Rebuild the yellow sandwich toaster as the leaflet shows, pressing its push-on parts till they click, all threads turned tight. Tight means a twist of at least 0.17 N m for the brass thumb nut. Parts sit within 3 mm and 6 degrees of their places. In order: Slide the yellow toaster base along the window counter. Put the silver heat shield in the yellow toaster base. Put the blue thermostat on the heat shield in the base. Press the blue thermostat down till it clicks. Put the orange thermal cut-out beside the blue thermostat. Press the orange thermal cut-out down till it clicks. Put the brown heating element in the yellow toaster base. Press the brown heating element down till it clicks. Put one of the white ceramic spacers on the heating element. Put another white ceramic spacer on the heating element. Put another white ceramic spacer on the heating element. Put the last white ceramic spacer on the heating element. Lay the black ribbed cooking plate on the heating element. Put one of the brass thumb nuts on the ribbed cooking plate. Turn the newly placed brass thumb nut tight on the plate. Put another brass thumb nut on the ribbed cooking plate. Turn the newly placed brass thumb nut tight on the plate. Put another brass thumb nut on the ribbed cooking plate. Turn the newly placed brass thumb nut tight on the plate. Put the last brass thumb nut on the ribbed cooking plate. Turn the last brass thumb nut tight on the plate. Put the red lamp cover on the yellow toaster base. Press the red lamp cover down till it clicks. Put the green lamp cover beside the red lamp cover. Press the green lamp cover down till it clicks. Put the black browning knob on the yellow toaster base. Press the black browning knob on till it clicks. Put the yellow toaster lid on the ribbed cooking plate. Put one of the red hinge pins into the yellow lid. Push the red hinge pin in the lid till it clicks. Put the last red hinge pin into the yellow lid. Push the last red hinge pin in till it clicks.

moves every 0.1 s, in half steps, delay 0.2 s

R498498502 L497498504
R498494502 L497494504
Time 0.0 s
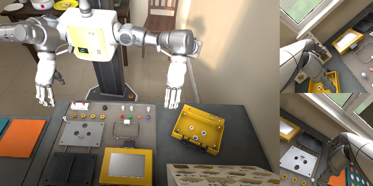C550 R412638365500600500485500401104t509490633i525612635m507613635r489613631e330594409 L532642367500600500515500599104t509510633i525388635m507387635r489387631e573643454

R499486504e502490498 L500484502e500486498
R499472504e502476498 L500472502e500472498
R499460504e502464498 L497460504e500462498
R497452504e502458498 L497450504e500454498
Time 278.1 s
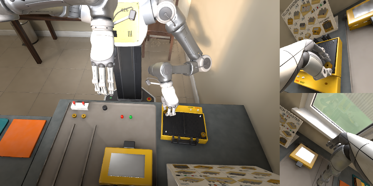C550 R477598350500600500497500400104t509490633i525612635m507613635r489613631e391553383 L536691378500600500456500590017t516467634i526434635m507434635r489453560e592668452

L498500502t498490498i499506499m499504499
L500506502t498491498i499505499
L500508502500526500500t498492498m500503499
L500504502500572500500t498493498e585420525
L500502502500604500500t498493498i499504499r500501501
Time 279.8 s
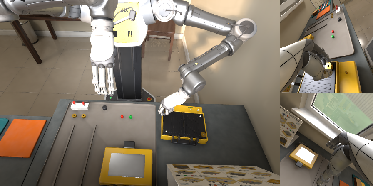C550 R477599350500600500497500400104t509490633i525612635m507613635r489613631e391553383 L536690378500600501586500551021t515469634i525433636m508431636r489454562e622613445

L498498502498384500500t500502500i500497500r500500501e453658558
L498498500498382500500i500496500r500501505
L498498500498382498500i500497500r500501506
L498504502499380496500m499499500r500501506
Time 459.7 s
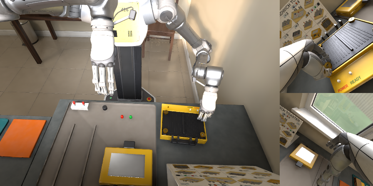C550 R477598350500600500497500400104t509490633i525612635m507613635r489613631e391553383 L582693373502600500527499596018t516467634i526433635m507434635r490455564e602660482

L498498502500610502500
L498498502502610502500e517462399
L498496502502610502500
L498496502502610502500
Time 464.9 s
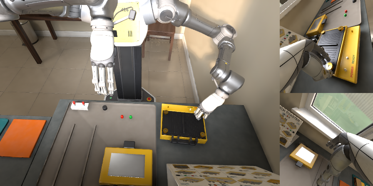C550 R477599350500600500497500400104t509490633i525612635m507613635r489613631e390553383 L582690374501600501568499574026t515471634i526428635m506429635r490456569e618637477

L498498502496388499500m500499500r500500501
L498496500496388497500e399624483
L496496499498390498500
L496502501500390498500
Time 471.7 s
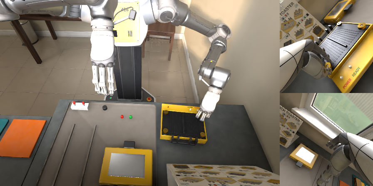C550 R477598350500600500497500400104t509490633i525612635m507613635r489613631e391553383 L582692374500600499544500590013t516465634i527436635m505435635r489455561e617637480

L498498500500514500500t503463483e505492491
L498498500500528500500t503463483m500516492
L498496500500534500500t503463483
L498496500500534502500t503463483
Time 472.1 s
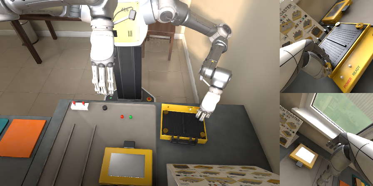C550 R477598350500600500497500400104t509490633i525612635m507613635r489613631e391553383 L581692374500600500552500585014t516465634i526436635m506435635r489453560e619634479

L498496500498522502500t503463483
L498496500498510500500t503463483
Lt503463483
Lt503463483
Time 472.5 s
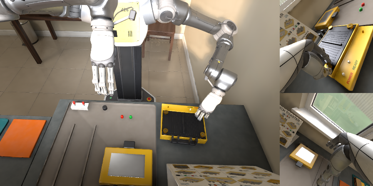C550 R477598350500600500497500400104t509490633i525612635m507613635r489613631e391553383 L581692374499600499564501576014t516465634i526436635m506435635r489453560e621629476

L498498500500502500500t503463483
L498498500500514500500t503463483
L498498500500528500500t503463483
L498498500500536500500t503463483
L498498500500536500500t503463483
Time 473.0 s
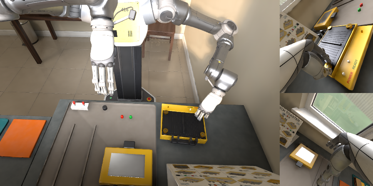C550 R477598350500600500497500400104t509490633i525612635m507613635r489613631e391553383 L581692374500600499567501574014t516465634i526436635m506434635r489453560e621628475

L498498500500524500500t503463483
Lt503463483
Lt502463483
Lt502463483
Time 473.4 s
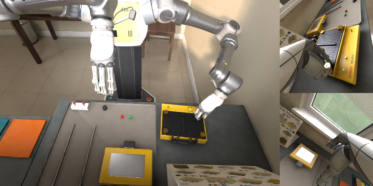C550 R477598350500600500497500400104t509490633i525612635m507613635r489613631e391553383 L581692374499600499581501558014t516465634i525436635m506434635r489453560e622625470

Lt501470487i497514494m500514493
Lt500488496i499505498m500505498
Lt500501500i501500500m500500501
Li501500500m500499500
Li500499500
Lt500499500m500499500
Lt500500499i500497500m500497500
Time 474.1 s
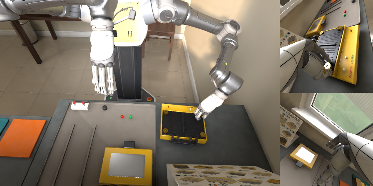C550 R477598350500600500497500400104t509490633i525612635m507613635r489613631e391553383 L581692374499600499582501557019t515469634i526434635m505433635r489453560e622625470

Lt499504499i500493500m500494500r500501503
Lm501495500r500502506
Li500496500r500503507
Lt500500501r500502507
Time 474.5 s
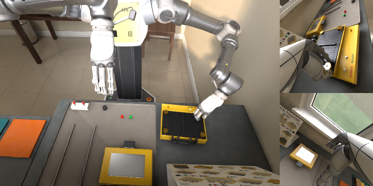C550 R477598350500600500497500400104t509490633i525612635m507613635r489613631e391553383 L581692374499600499582501557026t515471634i526429635m505429635r489454562e622625470

hold
Lr500500503
hold
hold
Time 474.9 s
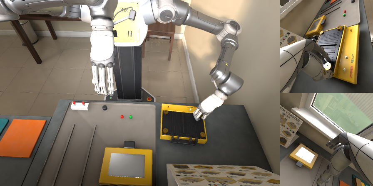C550 R477598350500600500497500400104t509490633i525612635m507613635r489613631e391553383 L581692374499600499582501557029t515472635i526427635m506427635r489457571e622625470

L500490502500468498500
L500486502502436498500
L497492504500424500500e483546548
L496502501498428500500e467582544
L498506500498454500500
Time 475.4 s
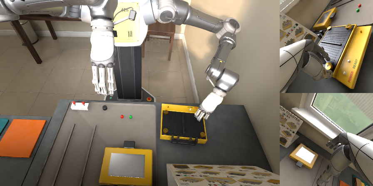C550 R477598350500600500497500400104t509490633i525612635m507613635r489613631e391553383 L582691374500600501557499582029t515472635i526427635m506427635r489457571e621628476

L498504500t501497499i500501500m500501500
Lt501494500i500504500m500505500
hold
Li500504500m500505500
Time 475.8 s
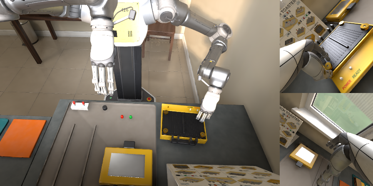C550 R477598350500600500497500400104t509490633i525612635m507613635r489613631e391553383 L582692373500600501539500592025t515469634i526428635m506429635r489457571e618636480

Lt500501500i500504500m500505500
L498498502i500504500m500505500
Lt500498499i500499500m500501500
L498500502500498500500t502485496i499505498m500505497r500500499
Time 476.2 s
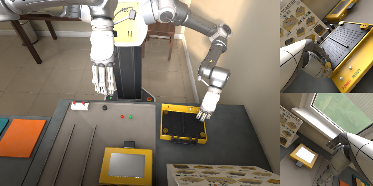C550 R477598350500600500497500400104t509490633i525612635m507613635r489613631e391553383 L582692374500600500539500592020t515469635i526432635m506434636r489457571e618636480

Lt503472490i498511496m500511494r500500497
Lt505462484i497517494m499517492
L498496502500502500500t504462482i497517493m499517491r500500497
L498496502500512500500t504463483r500500497
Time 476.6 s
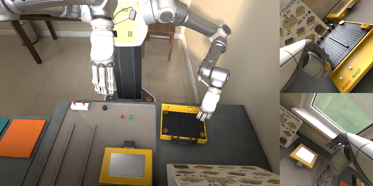C550 R477598350500600500497500400104t509490633i525612635m507613635r489613631e391553383 L582693374500600500538500592015t516466634i526433635m507435635r489457569e618636480

L498496502498522500500t504463483i497518493r500500497
L498496502498526498500t504463483r500499497
L498496502500528500500t503470488i498514495m500513494r500499497
L498496502500528500500t502471488r500499497
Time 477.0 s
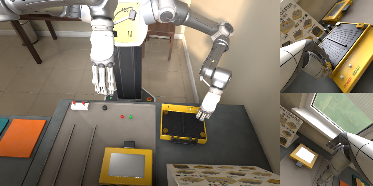C550 R477598350500600500497500400104t509490633i525612635m507613635r489613631e391553383 L582693374500600500548500588014t516465634i525433635m506436634r489457565e619633479

L498496502500526500500t503467486i498516494m500515493r500499497
L496496501500516500500t504464483i497518493m499516492
Lt503464483r500499499
L496496501500502500500t503464483r500498499
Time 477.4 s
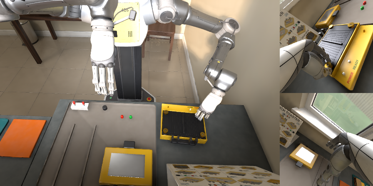C550 R477598350500600500497500400104t509490633i525612635m507613635r489613631e391553383 L582693374500600500564500577014t516465634i526434635m506436634r489455561e622626475

L496496501t503464483
Lt502472489i497513495m501511495
Lt500490497i499505498m501504498r500501500
Lt500501500i501500500m500499500r500501501
Li500499500
Li500499500m500499500
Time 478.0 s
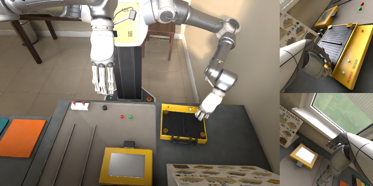C550 R477598350500600500497500400104t509490633i525612635m507613635r489613631e390553383 L582693374500600500565500576014t516465634i526433635m505437634r489453560e623625474

Lt500499500i500499500m500499500
Lt500501499i500497500m500497500
Lt499505499i500494500m500493500r500501503
Lm501492500r500501505
Li499498501m502494501r500501506
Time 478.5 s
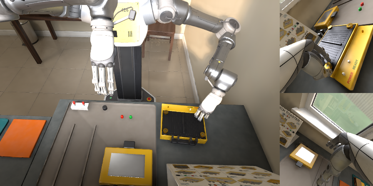C550 R477598350500600500497500400104t509490633i525612635m507613635r489613631e391553383 L582692374500600500565500576021t515469634i526431635m504433635r489454561e622625474

Lt500501501m502498501r500501506
Lr500501505
Lt500499501
hold
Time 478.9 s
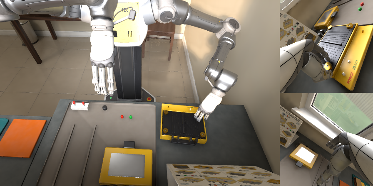C550 R477598350500600500497500400104t509490633i525612635m507613635r489613631e391553383 L581692374500600500565500576030t515473633i526427636m506426635r489456568e622625474

Li500499500
hold
L498496502500498500500
L500494502500496500500
L500496502
L497500504t500497500i500503500m500502500r500500501
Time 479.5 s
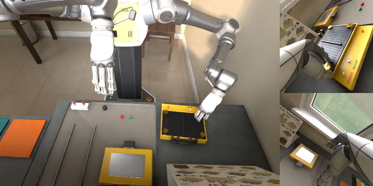C550 R477598350500600500497500400104t509490633i525612635m507613635r489613631e391553383 L582692374500600500564500576029t515472634i525427636m507426636r489456571e622625474

Lt501494500i500506500m500506500
L498500502
Lt501495500i500506500m500506500
Lt500500499i500506500m500506500
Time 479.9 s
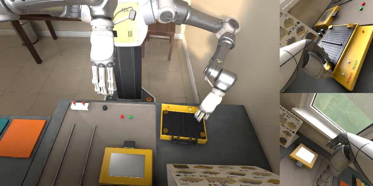C550 R477598350500600500497500400104t509490633i525612635m507613635r489613631e391553383 L582692374500600500564500577024t515469634i525429636m507429636r489456571e622625475

Li500504500m500501500
Lt502484495i499507497m500507496r500500498
Lt504469489i498512495m499513493r500500497
L500498502500502500500t505460482i497518492m499518490r500500497
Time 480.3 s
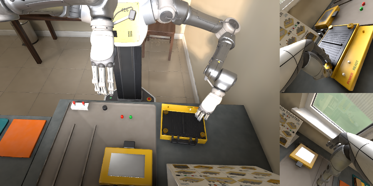C550 R477598350500600500497500400104t509490633i525612635m507613635r489613631e391553383 L581692373500600500564500577019t515469634i526435636m507433636r489456572e622625474

L500496502498512500500t505462482m499518491r500500497
L498496502498522500500t504463483r500500497
L498496502500528500500t504464483i496519492r500500497
L496496501500528500500t504464483r500499497
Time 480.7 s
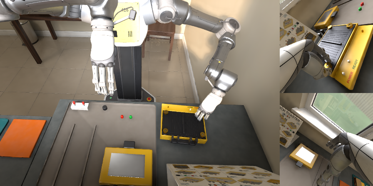C550 R477598350500600500497500400104t509490633i525612635m507613635r489613631e391553383 L582693374500600500566500575014t516465634i527435635m506434635r489456568e623625474

L496496501500528500500t504464483r500499497
L498496502500528500500t504463483r500499497
L498496502500518500500t504463483r500499497
Lt504464483
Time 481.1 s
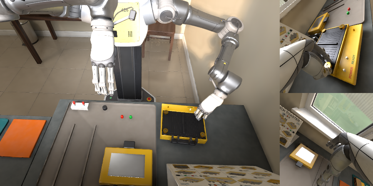C550 R477598350500600500497500400104t509490633i525612635m507613635r489613631e391553383 L582693374500600499581500558014t516465634i527435635m506434635r489455564e623622469

Lt504463483r500499498
Lt504463483
L496496501500504500500t504463483
L496496501500514500500t504463483
L498496500500526500500t504463483
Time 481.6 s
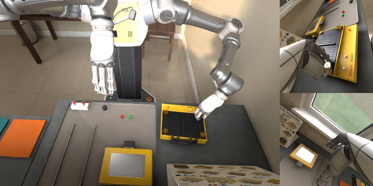C550 R477598350500600500497500400104t509490633i525612635m507613635r489613631e391553383 L582693374500600499584500555014t516465634i527435635m506434635r489454560e623622468

L498496500500532500500t504463483
L498496500500530500500t504463483
L498496500500520500500t504463483
Lt504464483i496515494m500519491
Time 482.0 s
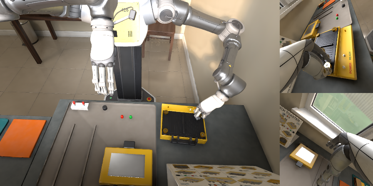C550 R477598350500600500497500400104t509490633i525612635m507613635r489613631e391553383 L582693374500600500592500540013t516464634i527438634m506433635r489454560e623623464

Lt504464483i496514494
Lt504464483
Lt503472488i497511495m500515493
Lt501490497i499504499m500505498
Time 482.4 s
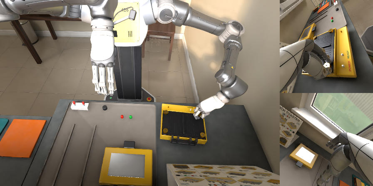C550 R477598350500600500497500400104t509490633i525612635m507613635r489613631e391553383 L582692374500600500594500534013t516465634i526438634m507433635r489454560e623623463

Lt500501500i501500500m499500500
Li501500500m499500500
Li500499500m500499500
Lt500499500
Lt500501500i499497500m500497500
Lt499505499i500492499m500493499r500501503
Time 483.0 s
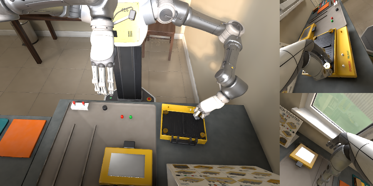C550 R477598350500600500497500400104t509490633i525612635m507613635r489613631e391553383 L582692374500600500594500534018t516468634i527436635m506431636r489454560e623623463

Li499490500m500495500r500502506
Lt499503500m501498500r500503507
Li499498501r500502507
Lt500499501
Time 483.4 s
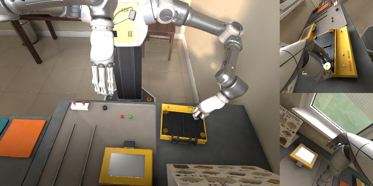C550 R477598350500600500497500400104t509490633i525612635m507613635r489613631e391553383 L582692373500600500594500534031t515473634i526426635m506426635r489456566e623623463

Lr500500503
hold
hold
L493476503
L486452502
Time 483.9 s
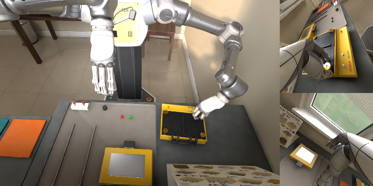C550 R477598350500600500497500400104t509490633i525612635m507613635r489613631e391553383 L582692374500600500594500534029t515472634i525427635m507426635r489457571e623623463

L455440503
L422444504500502500500t500499500i500501500m500502500
L400458505500504500500t500495499m500502499
L390476506500504500500t500499500m500501500
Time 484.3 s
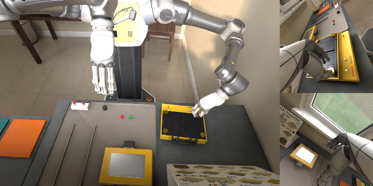C550 R477598350500600500497500400104t509490633i525612635m507613635r489613631e391553383 L575683374500600500594500534029t515472634i525427635m507426635r489457571e624618462

L386488507500504500500i500501500
L386496505500504502500
L384498507500506502500
L386498507m500501500
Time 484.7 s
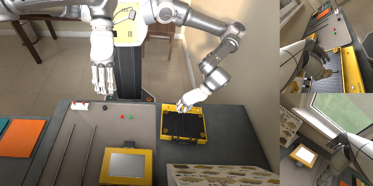C550 R477598350500600500497500400104t509490633i525612635m507613635r489613631e391553383 L552679375501600500595499531026t515470634i525428635m507428635r489457571e621625453

L384498507500504502500
L384498505500506502500
L386498505e439568434
L386498507498504500500e431566433
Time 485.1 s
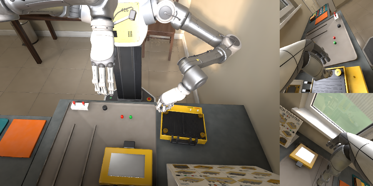C550 R477598350500600500497500400104t509490633i525612635m507613635r489613631e391553383 L530679376501600500596499528026t515470634i525429635m507428635r489457571e615634443

L386498507498506500500e425560432
L386498507e419554433
L388508505500504502500e414552438
L390520506500504502500e411552448
